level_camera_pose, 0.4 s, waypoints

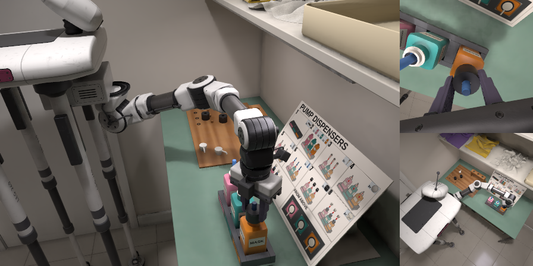R 97 546 524, 0 100 0, 71 0 -70, 40. Base. Camera 703, -3 52 86, 100 6 0
R524637381500600500571500430040 B500500500

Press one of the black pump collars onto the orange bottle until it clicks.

R524639381500600500571500430029
